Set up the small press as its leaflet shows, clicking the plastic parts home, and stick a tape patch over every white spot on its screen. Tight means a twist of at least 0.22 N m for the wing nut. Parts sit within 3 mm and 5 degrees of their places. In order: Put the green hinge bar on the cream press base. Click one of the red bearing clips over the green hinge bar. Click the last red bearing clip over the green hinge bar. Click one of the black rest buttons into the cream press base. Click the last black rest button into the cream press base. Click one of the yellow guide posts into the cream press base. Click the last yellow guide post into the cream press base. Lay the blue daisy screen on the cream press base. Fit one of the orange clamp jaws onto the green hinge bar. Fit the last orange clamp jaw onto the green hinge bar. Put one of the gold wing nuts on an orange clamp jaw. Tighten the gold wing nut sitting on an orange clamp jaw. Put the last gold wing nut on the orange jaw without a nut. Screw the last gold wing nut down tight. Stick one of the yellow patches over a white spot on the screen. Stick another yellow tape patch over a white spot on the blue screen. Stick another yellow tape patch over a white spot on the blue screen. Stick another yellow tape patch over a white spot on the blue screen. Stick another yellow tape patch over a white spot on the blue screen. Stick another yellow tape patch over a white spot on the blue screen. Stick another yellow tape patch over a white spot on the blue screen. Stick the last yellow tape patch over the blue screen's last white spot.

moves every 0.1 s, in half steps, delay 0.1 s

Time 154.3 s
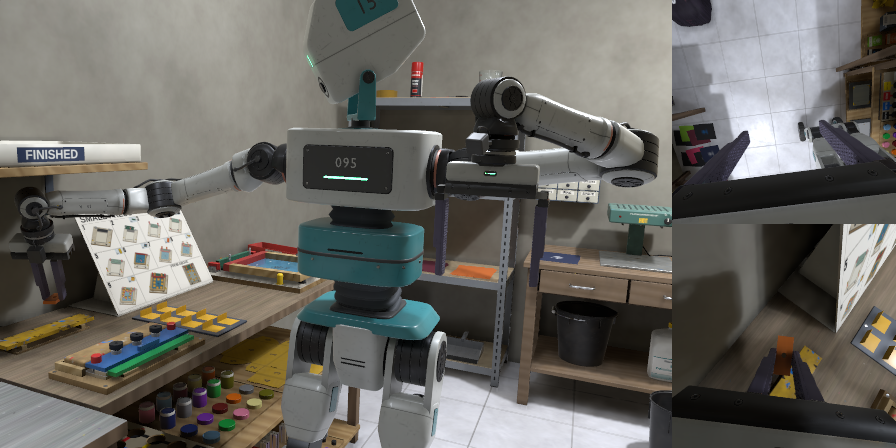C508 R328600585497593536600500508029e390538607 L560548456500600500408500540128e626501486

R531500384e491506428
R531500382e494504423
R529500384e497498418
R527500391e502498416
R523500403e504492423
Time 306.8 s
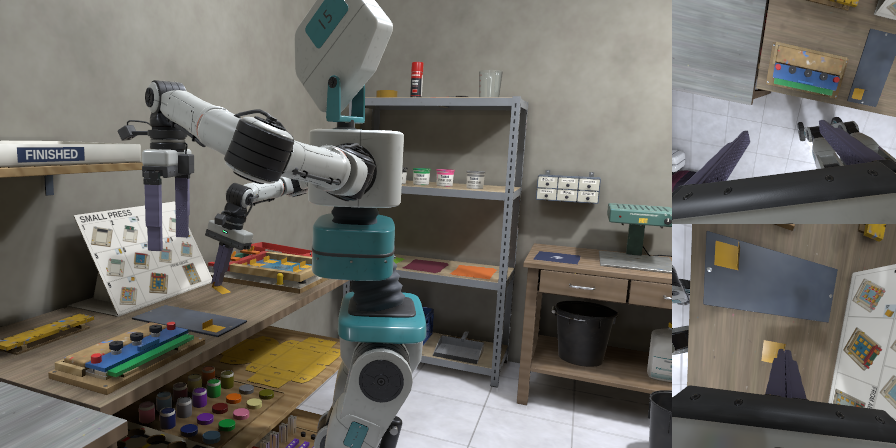C508 R420602646477597501412479542000e478530711 L423548510500600500508500600128e473501457

R533488626500500487500
R533492626498500488500
R533494626501500489500
R534496625501500489500
R534498625501500489500
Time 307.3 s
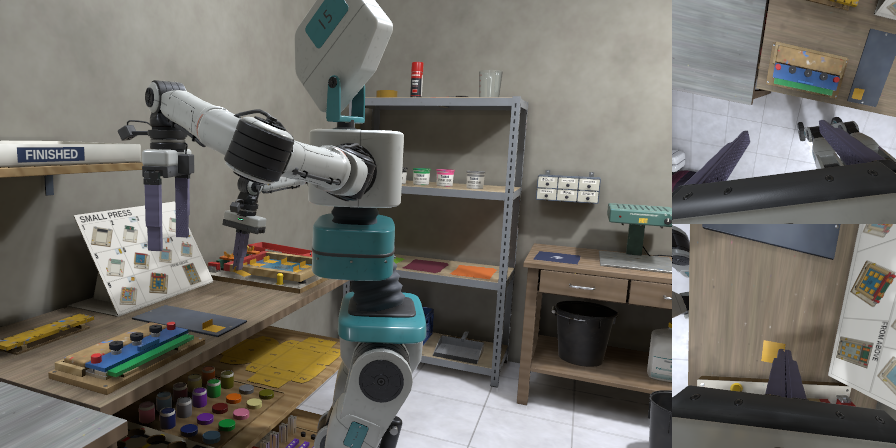C508 R429600681488599501410489542000e502520722 L423548510500600500508500600128e473501457

R534500625501498489500
R534502622501498489500
R531502612499500490500
R528500596501500492500
R521500569
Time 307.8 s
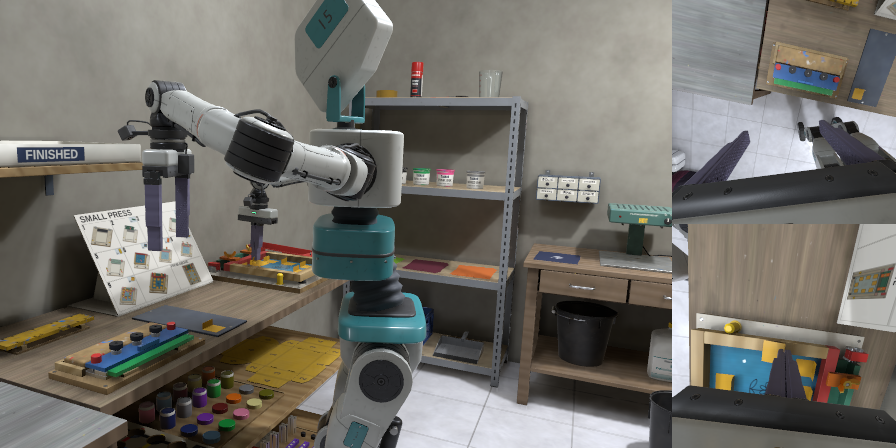C508 R438600715497600499409498542000e513516723 L423548510500600500508500600128e473501457

R512500539502500496500
R505500519
hold
hold
R500500500
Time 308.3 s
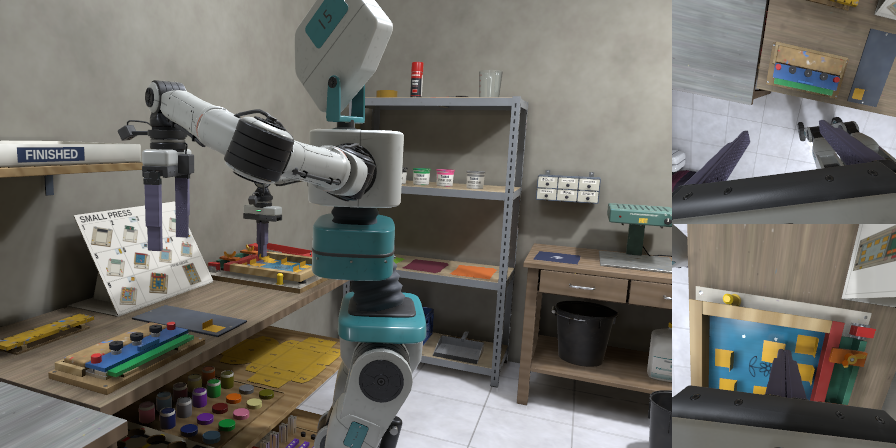C508 R441600723500600500409500541000e514516723 L423548510500600500508500600128e473501457

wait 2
R495516488
R492532481
R493536482
R495532488
R498526494
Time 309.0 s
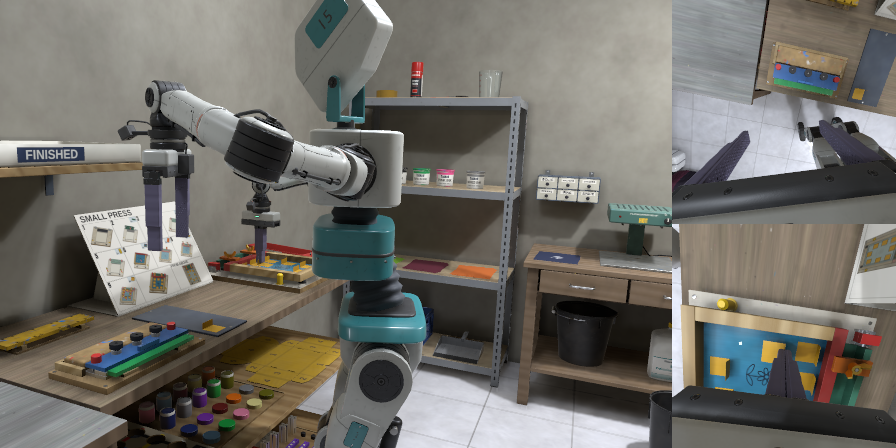C508 R439606719500600500409500541000e511518723 L423548510500600500508500600128e473501457

R497520497
R500518500
R501518502
R501516502
R501516502499500498500
